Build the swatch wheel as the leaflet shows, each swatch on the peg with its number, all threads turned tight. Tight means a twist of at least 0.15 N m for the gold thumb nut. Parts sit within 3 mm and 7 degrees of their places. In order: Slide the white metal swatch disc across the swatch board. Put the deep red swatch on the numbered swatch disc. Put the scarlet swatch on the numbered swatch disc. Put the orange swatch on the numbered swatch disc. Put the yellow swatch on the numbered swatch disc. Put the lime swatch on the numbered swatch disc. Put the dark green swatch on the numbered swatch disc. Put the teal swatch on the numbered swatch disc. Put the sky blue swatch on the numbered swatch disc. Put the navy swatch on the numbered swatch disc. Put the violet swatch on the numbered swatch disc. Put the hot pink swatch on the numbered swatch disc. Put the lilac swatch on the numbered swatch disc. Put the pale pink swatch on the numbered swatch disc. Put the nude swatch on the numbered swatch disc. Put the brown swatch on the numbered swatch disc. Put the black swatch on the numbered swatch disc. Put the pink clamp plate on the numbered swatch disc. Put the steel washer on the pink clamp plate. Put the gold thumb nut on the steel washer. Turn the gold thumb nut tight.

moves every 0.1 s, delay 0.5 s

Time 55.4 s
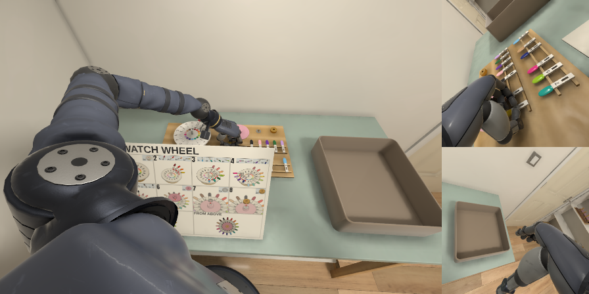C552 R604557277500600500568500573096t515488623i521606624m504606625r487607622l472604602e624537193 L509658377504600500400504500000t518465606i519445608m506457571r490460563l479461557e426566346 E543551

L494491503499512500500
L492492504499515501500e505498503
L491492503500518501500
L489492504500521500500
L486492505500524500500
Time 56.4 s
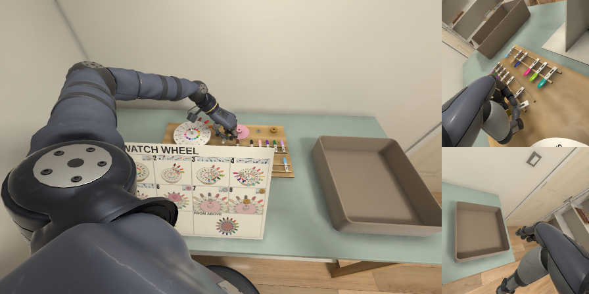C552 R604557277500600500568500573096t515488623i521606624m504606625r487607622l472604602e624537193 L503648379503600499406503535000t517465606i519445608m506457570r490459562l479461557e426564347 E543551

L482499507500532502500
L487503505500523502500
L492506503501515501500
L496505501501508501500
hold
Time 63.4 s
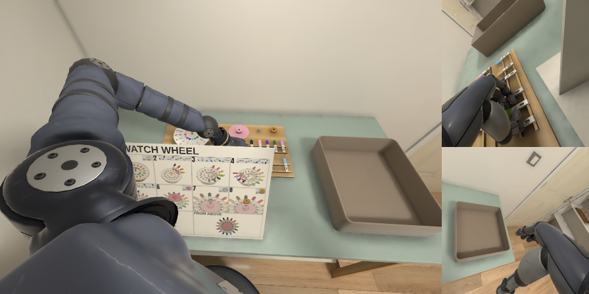C552 R604557277500600500568500573096t515488623i521606624m504606625r487607622l472604602e624537193 L516658354504600500400504500004t517467606i518439608m506457574r490460566l478461559e427563347 E543551

Li500505500
Lt500501499i500501499m500499499
Lm500500498r500500498l501500499
Lm500500497l501500498
Lt500498499i500502499r500500497
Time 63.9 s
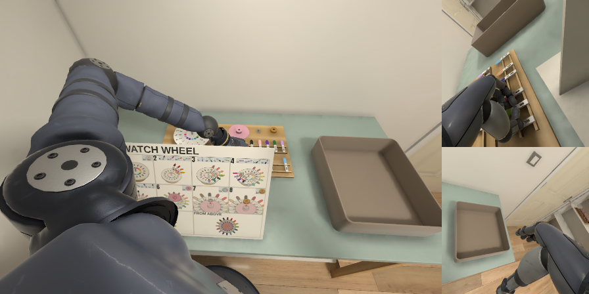C552 R604557277500600500568500573096t515488623i521606624m504606625r487607622l472604602e624537193 L516658354504600500400504500000t517464606i519443608m506457574r490460566l478461559e427563347 E543551

Lm500500498l500500498
L500499500
L500496500
L500490500m500500499
L499488501500502501500
L497489502500504501500
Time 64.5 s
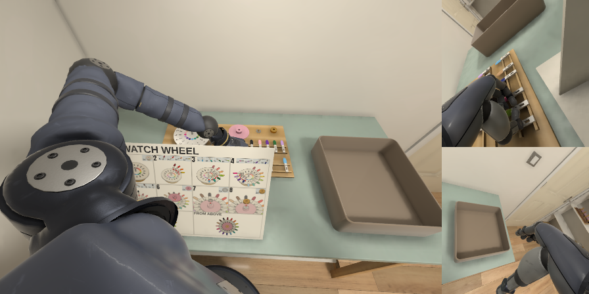C552 R604557277500600500568500573096t515488623i521606624m504606625r487607622l472604602e624537193 L516658354504600500400504500000t517465606i519444607m507457572r491460564l479461558e427563347 E543551

L495490504500507500500
L494492505500511500500
L492493506500514500500
L490493508500516500500
L488493510500520501500
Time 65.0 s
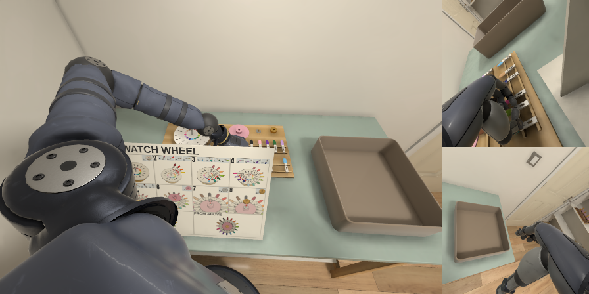C552 R604557277500600500568500573096t515488623i521606624m504606625r487607622l472604602e624537193 L515655354503600500400503501000t517465606i519445608m507457570r491460563l479461557e426561347 E543551

L487493511500523501500
L485493513500527500500e510501505
L482493516500533500500e515501507
L479492519500538500500e521503509
L476493521500543501500e527504510
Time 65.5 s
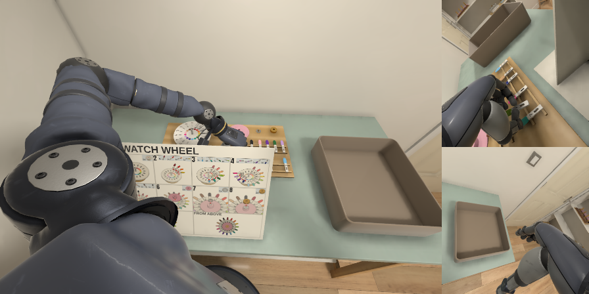C552 R604557277500600500568500573096t515488623i521606624m504606625r487607622l472604602e624537193 L511650357503600500403503523000t517465606i519445608m507457570r491460563l479461557e423561345 E543551

L474494523501546501500e533503512
L474496523501547501500
L475497521501543502500
L479498518501537502500
L483501514501529501500
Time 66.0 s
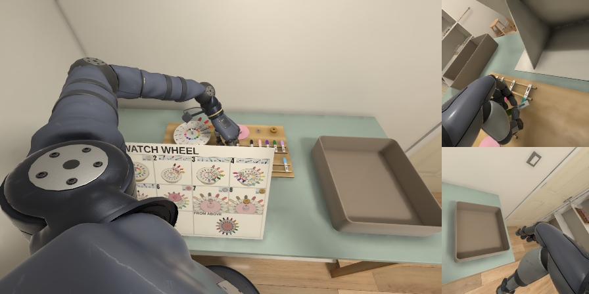C552 R604557277500600500568500573096t515488623i521606624m504606625r487607622l472604602e624537193 L503646364502600498425503567000t517465606i519445608m507457570r491460563l479461557e429562348 E543551

L488506510501520501500
L493507506501511502500
hold
hold
L500500500501500500500
